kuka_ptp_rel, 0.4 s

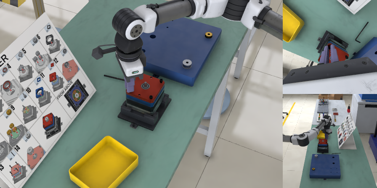R joints 12 95 -81 84 94 -99 -162, 737 289 118, 0 1 -100, 81 -59 -1, 8. Torso joints 615. Camera 203 979 1024, 39 -55 -73, -81 -59 1

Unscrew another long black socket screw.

PTP_REL {A1 -0.15, A2 -0.25, A3 0.24, A4 -0.16, A5 -0.20, A6 -0.49, A7 -4.64}
GRIP(17.6)
